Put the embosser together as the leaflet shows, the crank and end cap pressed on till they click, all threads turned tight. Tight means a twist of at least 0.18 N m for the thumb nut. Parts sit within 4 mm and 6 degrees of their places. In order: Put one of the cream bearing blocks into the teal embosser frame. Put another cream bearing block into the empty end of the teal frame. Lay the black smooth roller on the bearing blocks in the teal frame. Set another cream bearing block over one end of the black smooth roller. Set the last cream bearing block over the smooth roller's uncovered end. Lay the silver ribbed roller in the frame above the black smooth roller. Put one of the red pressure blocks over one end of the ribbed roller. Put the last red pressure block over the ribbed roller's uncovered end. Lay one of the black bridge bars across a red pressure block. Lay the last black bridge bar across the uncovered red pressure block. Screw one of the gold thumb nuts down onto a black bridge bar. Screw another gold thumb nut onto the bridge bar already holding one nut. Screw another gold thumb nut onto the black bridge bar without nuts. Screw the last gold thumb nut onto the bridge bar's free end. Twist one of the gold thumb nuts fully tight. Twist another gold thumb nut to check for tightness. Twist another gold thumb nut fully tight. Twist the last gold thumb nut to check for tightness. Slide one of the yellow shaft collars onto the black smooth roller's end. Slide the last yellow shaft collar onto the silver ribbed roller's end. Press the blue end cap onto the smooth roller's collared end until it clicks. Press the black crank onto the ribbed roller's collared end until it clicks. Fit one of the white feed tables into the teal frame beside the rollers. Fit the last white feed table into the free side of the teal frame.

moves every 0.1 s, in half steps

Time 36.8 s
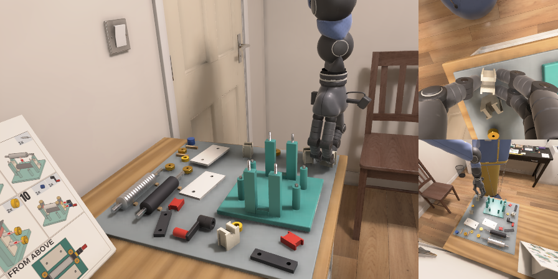C523 R565594446499600501434500425020t500478677i515521678m485521678e573457540

Rt500506497i500495498m500495498
Rt500514494i500490496m500490496
Rt500519492i500486494m500486494
Ri500487495m500487495
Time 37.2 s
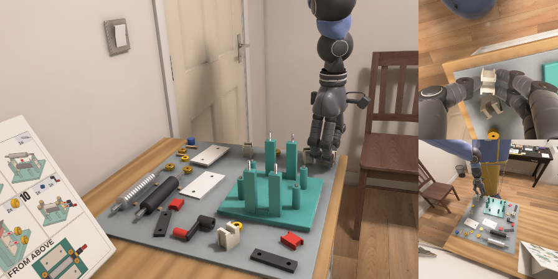C523 R565594446499600501434500425018t500479675i515519677m485519677e573457540

Rm500487495
hold
hold
R500462496500498500500
R492426492500494500500
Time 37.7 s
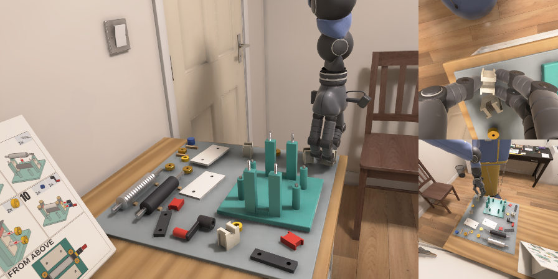C523 R564591446499600501435500424017t500479675i515519677m485519677e574456540

R472412482500490500500e516436494
R454416472502488500500e504440480
R438420462502486500500e496450470
R430428460500486500500e494460468
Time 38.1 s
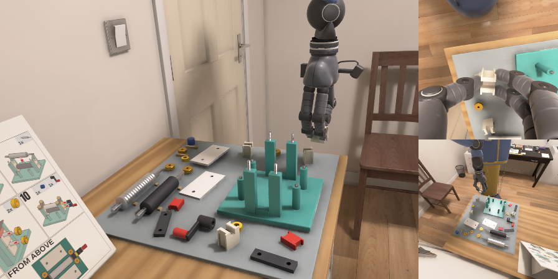C523 R555573441499600501442500419017t500479675i515519677m485519677e575442536

R430430460500488500500e494460468
R430432460500488500500e492462464
R426442458500484500500e486470458
R426464458500480500500e478482454
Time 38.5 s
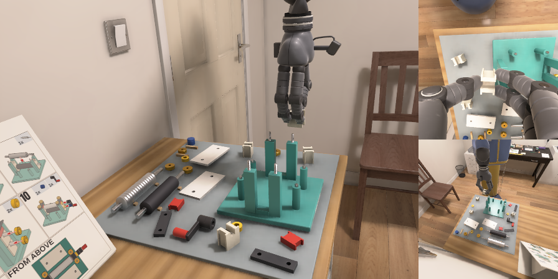C523 R541560434500600500449500414017t500479675i515519677m485519677e573434527

R450508470500484502500e476508466
R476542484500492502500e476532482
R496538496500496502500e486528496
R502512500
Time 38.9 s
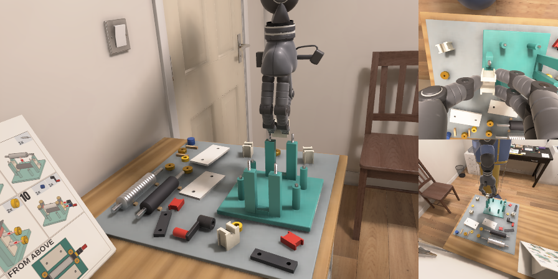C523 R531564429500600501457501410017t500479675i515519677m485519677e568436522

hold
hold
hold
hold
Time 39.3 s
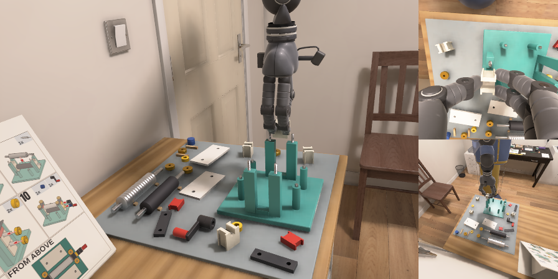C523 R532564429499600500458500409017t500479675i515519677m485519677e568436522

hold
R500498496
hold
hold
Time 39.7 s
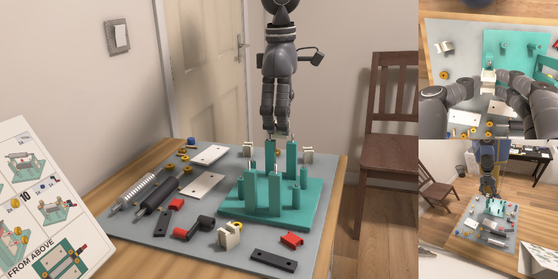C523 R531564429499600500458500409017t500479675i515519677m485519677e568436521

hold
R502506498
R502516496502498500500
R502518496
R502512496
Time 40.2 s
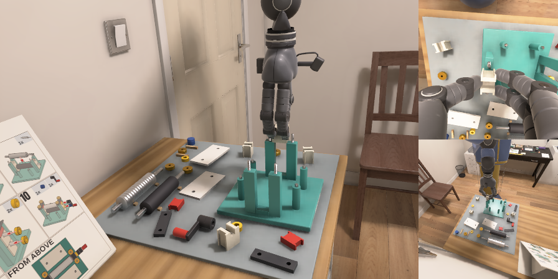C523 R531567428499600501459501409017t500479675i515519677m485519677e567438520

R504506498
hold
R502498498
hold
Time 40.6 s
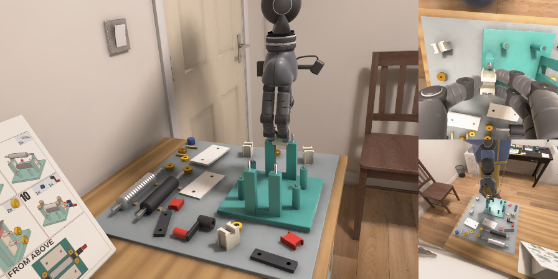C523 R531568428499600501459501409017t500479675i515519677m485519677e566439520

hold
hold
R502532496
R502566496e480544492
R500578498e478550490
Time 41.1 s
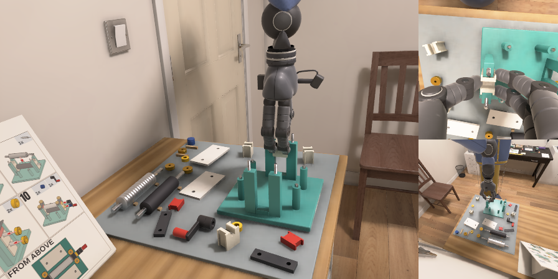C523 R531576428500600501459501409017t500479675i515519677m485519677e564443519

R500570498e480550490
R502550498e486540494
R502530498
R502512498
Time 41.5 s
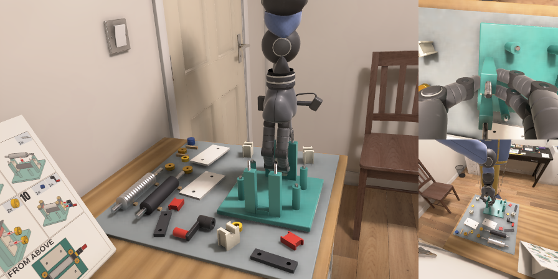C523 R531588428500600501459501409017t500479675i515519677m485519677e561450518

hold
hold
R502498498
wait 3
Rt500515494i500489496m500489496
Rt500506498i500495499m500495499
Rt500499500i500501500m500501500
Rt500498500i500502500m500502500
R502498498t500497500i500503500m500503500
Rt500497500i500504500m500504500
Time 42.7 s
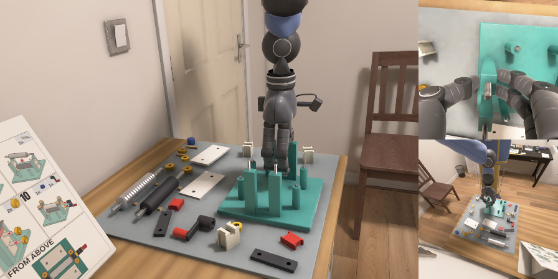C523 R531588428499600501459501409023t500476676i515521677m485521677e561451518

Rt500495500i500505500m500506500
Ri500505500
Rt500497501
Ri500502501
Rm500501501
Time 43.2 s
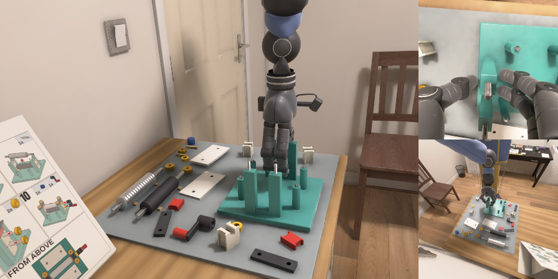C523 R531588428499600501459501409034t500471677i515528678m485528678e561451518

R502496498
hold
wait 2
R502460498t500498500i500502500m500502500
R502422498
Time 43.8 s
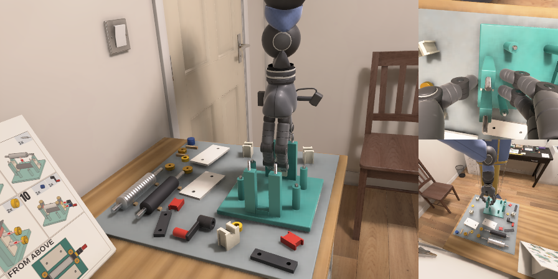C523 R531582428499600501459501409036t500470677i515529678m485529678e562449519

R502402498500496500500e524442508
R498402492500492500500e524438502
R486412474502480500500
R472430452502468498500
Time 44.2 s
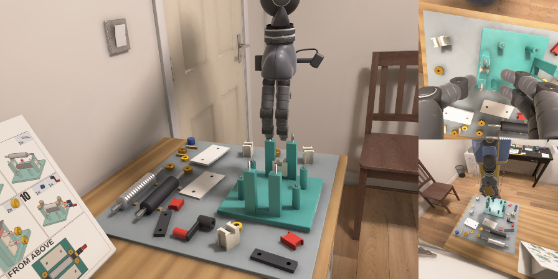C523 R529563425499600501469501405038t500469677i515530678m485530678e566436518

R460458434500456498500
R456484428500448498500e474484428
R454500422500450500500e470490418
R450504416500456502500
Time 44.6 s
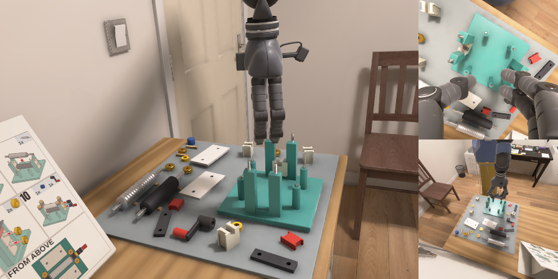C523 R519560409500600501505501400038t500469677i515530678m485530678e561431502

R448506414500458502500
R448508412500458500500
R450510414498456500500e474510406
R450512416498454502500e480508408
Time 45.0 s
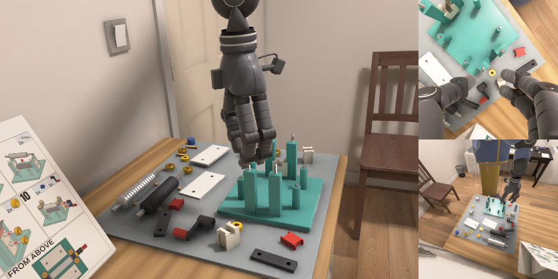C523 R507562391501600501537500407038t500469677i515530678m485530678e554432482

R454520424498454502500e482514412
R460534432498456502500
R472558452498462502500
R482580468498468502500
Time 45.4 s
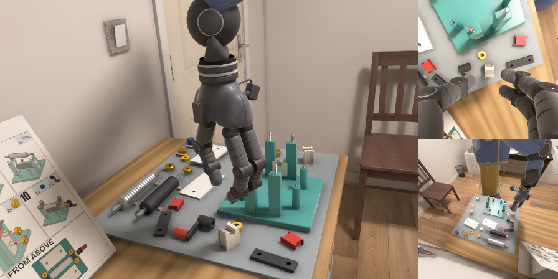C523 R499573378501600500564499423038t500469677i515530678m485530678e550437464

R492582486500482502500
R500570496e484548484
R504540500e492526496
hold
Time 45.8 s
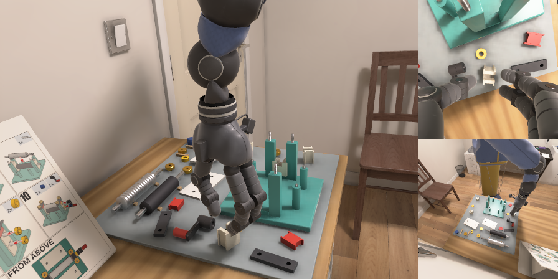C523 R497585377500600500568500426038t500469677i515530678m485530678e547445460

hold
hold
R502516496t500504500i500495500m500495500
R502534496500500502500t500505500i500494500m500494500
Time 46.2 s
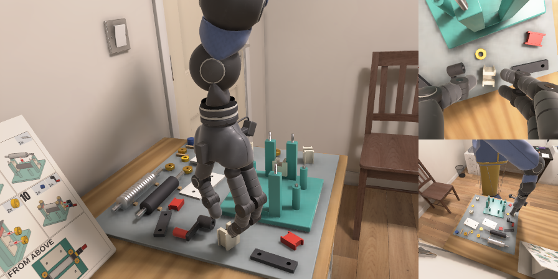C523 R498587377500600500568500426034t500471677i515527678m485528678e547446460

R502540496t500505500i500494500m500494500
R502532498t500505500i500494500m500494500
R504516498t500505500i500494500m500494500
R504504498t500505500i500494500m500494500
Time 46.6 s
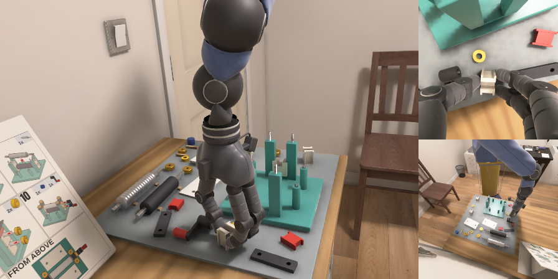C523 R498594377499600500568500426022t500476677i515521678m485521679e546451459

Rt500505500i500494500m500494500
Rt500504498i500497498m500496498
Rt500511495i500492496m500492496
Rt500518492i500487494m500487494
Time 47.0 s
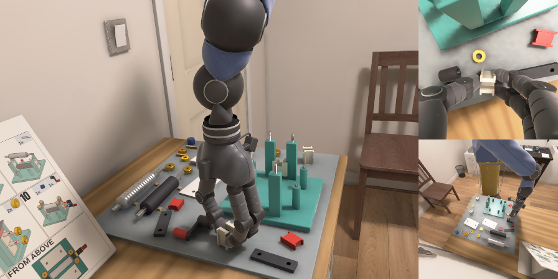C523 R498594377499600500568500426018t500478676i515519678m485519678e545452459

Rt500519492i500485494m500485494
hold
R502490498502502500500i500486495
R504458500502510500500
